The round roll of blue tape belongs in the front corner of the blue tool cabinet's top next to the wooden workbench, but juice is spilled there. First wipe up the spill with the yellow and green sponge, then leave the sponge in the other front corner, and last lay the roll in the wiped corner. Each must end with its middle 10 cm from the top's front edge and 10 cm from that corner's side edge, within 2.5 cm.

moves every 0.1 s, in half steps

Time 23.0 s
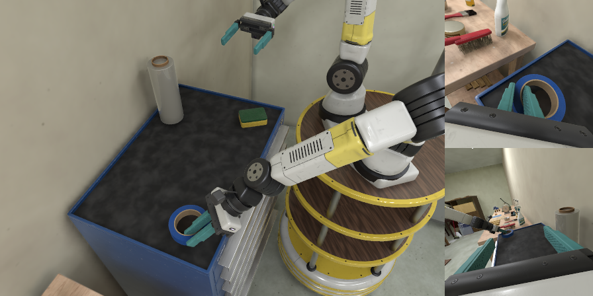C547 R507640488447513416415499553110e600575510 L468696350428567480474501597020e589600360

hold
hold
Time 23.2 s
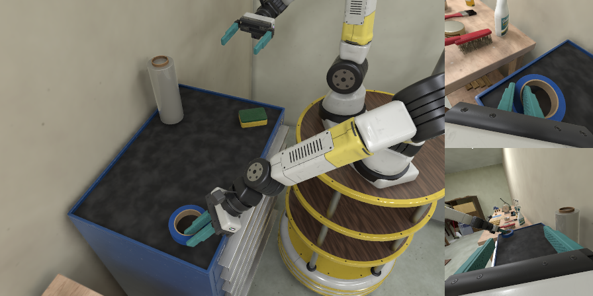C547 R507640488447513416415499553110e600575510 L468696350428567480474501597020e589600360

hold
L503498504
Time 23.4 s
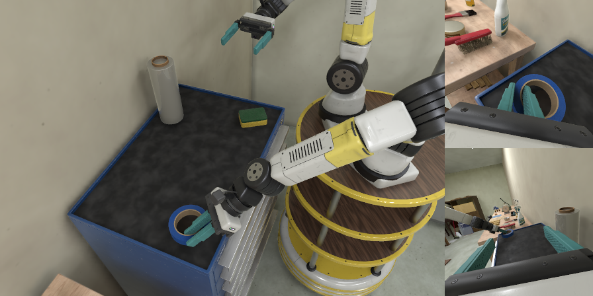C547 R507640488447513416415499553110e600575510 L468696350428567480474500597020e589600360

hold
hold
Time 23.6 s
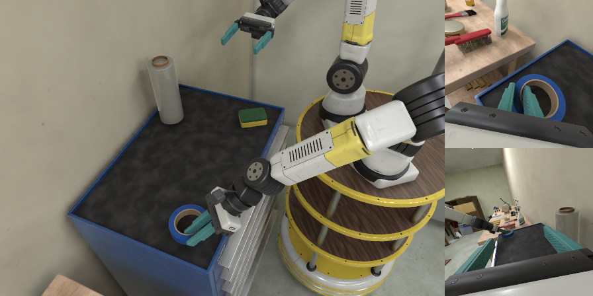C547 R507640488447513416415499553110e600575510 L468696350428567480474501597020e589600360

hold
L502510501
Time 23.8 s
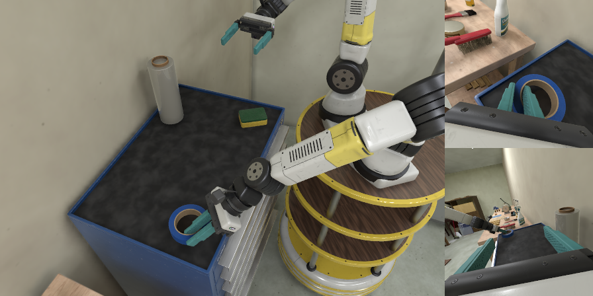C547 R507640488447513416415499553110e600575510 L468697350428567480474501597020e589600360

L502522501
L501526498
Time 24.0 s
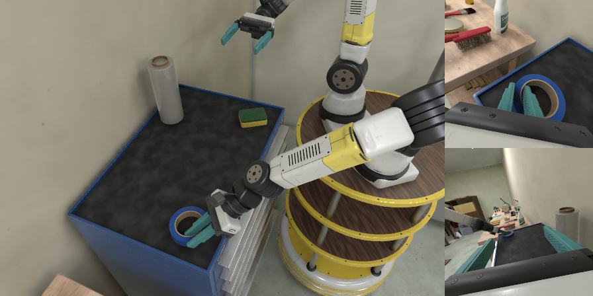C547 R507640488447513416415499553110e600575510 L468699350428567480474501597020e588602358

L503524499502500501528
L502514501
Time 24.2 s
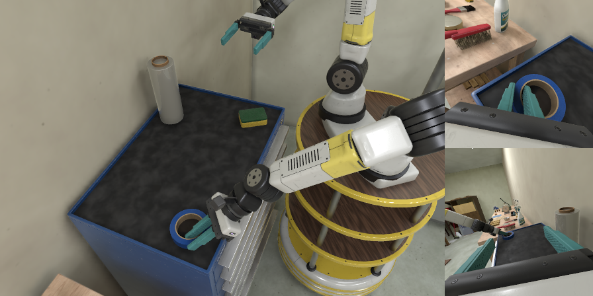C547 R507640488447513416415499553110e600575510 L468702350428567481474500597021e588604355

hold
hold
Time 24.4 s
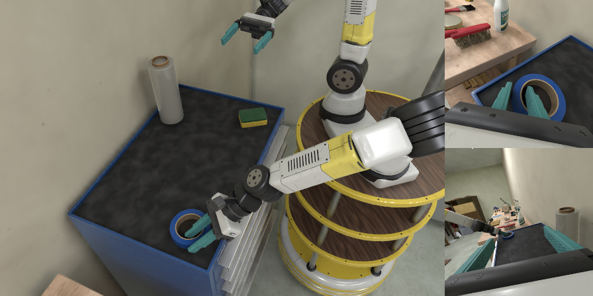C547 R507640488447513416415499553110e600575510 L468703350428567481474500597044e587604355

hold
hold
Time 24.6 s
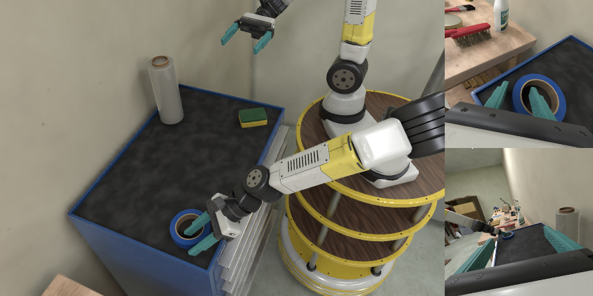C547 R507640488447513416415499553110e600575510 L468703350428567481474500597048e587605355

hold
hold
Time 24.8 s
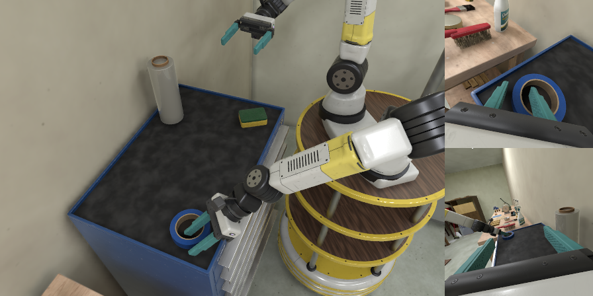C547 R507640488447513416415499553110e600575510 L468703350428567481474500597048e587605354

L508484502
L514466503
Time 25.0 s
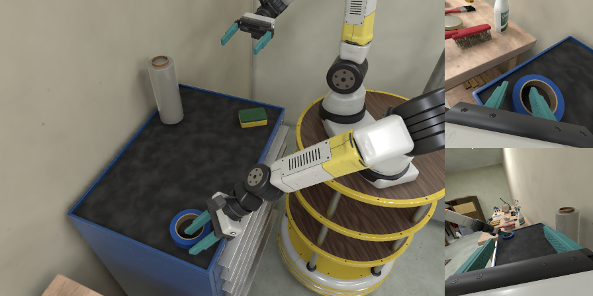C547 R507640488447513416415499553110e600575510 L469700350428567481474500597048e588604355

L521452507
L529444509499500497540
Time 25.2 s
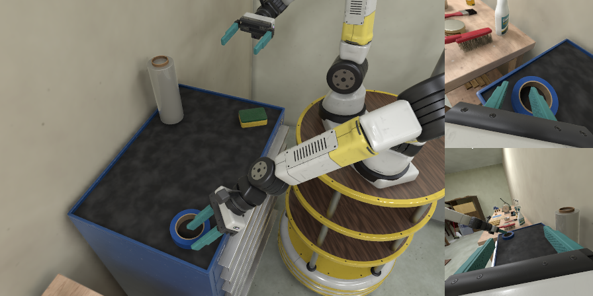C547 R507640488447513416415499553110e600575510 L471695351428567481474500597048e591599359

L542436511499500497540
L549432515502500496540e540436581
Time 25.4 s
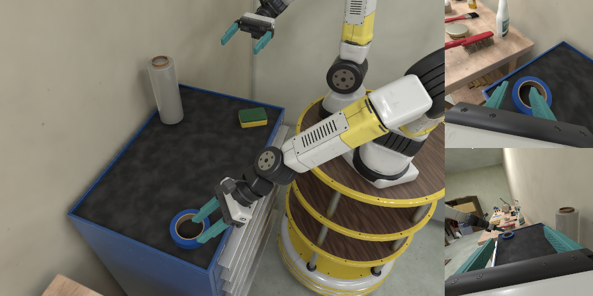C547 R507640488447513416415499553110e600575510 L476688352429568481474500597048e595592367

L550438513502500496540e540446577
L543442512501500498540e546464550
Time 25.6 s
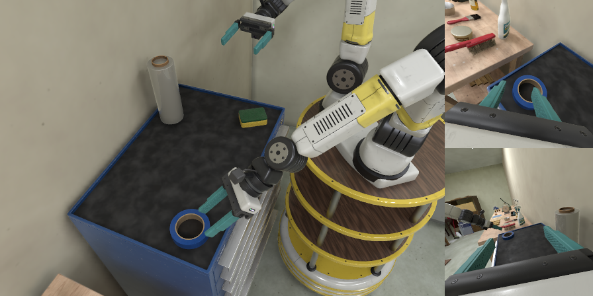C547 R507640489447513416415499553110e600575510 L481680354430568481474500597069e600585377

L537454511501500498540e546480520
L530466507501500498530
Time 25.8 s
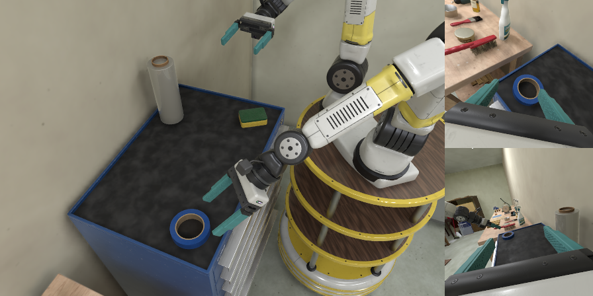C547 R507640488447513416415499553110e600575510 L485676355430569481474500597088e606583380

L518480505
L507492504
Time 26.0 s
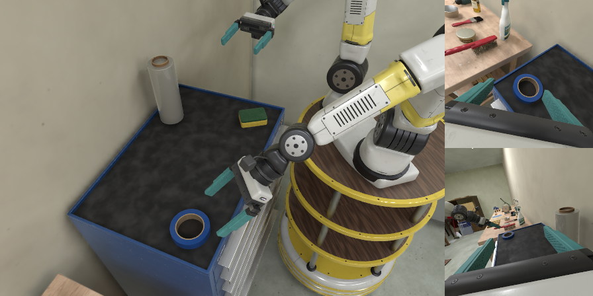C547 R507640488447513416415499553110e600575510 L486674355430569481474500597109e608582381

hold
L502498501
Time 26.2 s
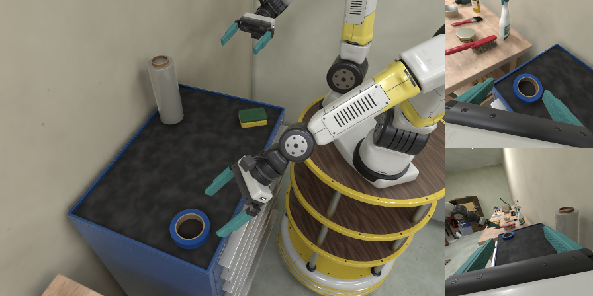C547 R507640488447513416415499553110e600575510 L486674355430569481474500597110e609582381

hold
L503498499
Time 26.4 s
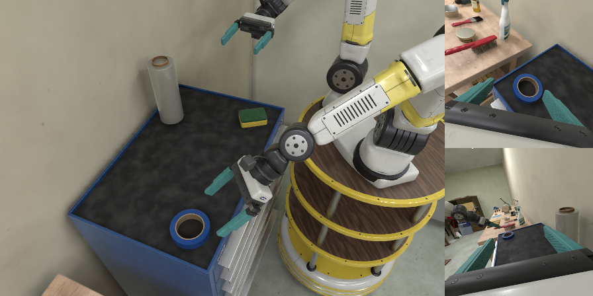C547 R507640488447513416415499553110e600575510 L486674355430569481474500597110e609582380

hold
hold
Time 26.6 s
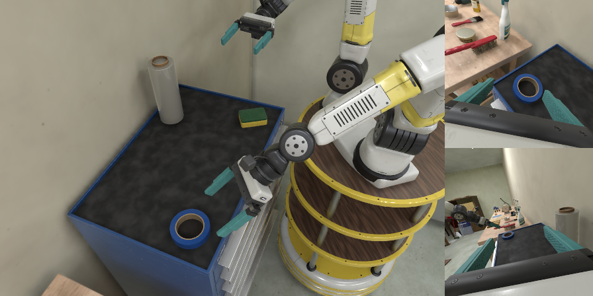C547 R507640488447513416415499553110e600575510 L486674355430569481474500597110e609582380

hold
hold
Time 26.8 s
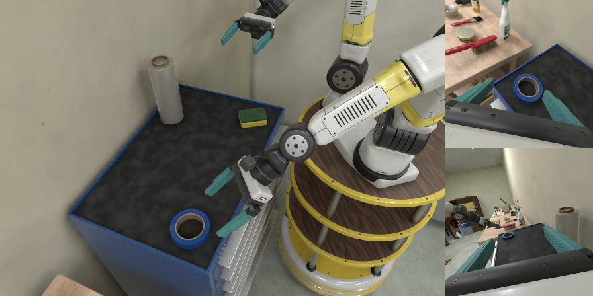C547 R507640488447513416415499553110e600575510 L486674355430569481474500597110e609582380

hold
hold
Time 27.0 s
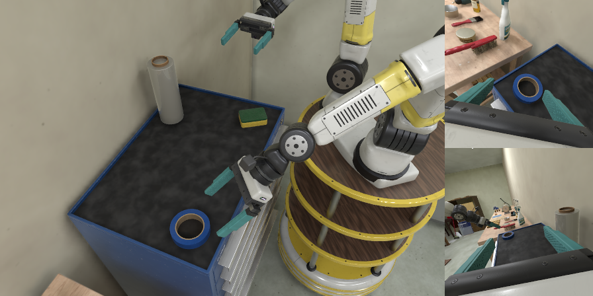C547 R507640488447513416415499553110e600575510 L486674355430569481474500597110e609582380

hold
hold
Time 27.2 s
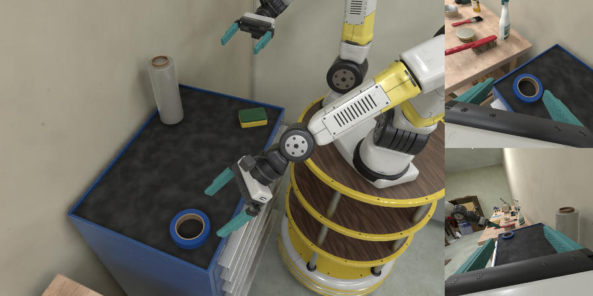C547 R507640488447513416415499553110e600575510 L486674355430569481474500597110e609582380

hold
hold
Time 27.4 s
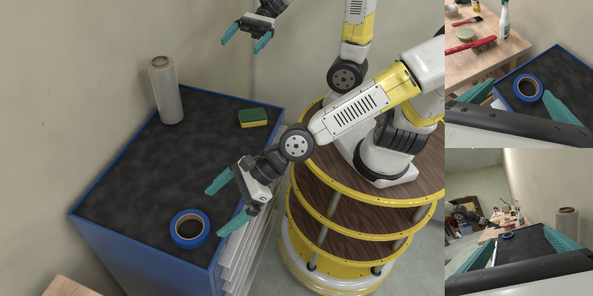C547 R507640488447513416415499553110e600575510 L486674355430569481474500597110e609582380

hold
hold
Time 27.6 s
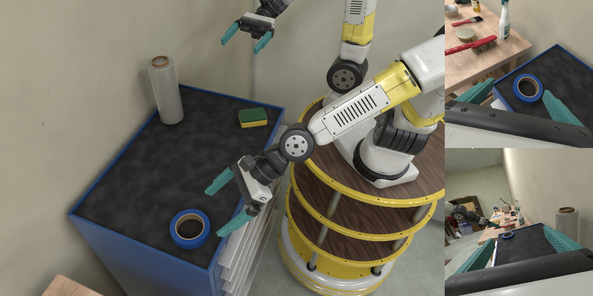C547 R507640488447513416415499553110e600575510 L486674355430569481474500597110e609582380

hold
hold
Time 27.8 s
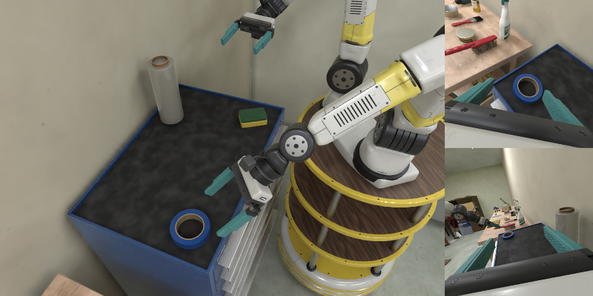C547 R507640488447513416415499553110e600575510 L486674355430569481474500597110e609582380

done
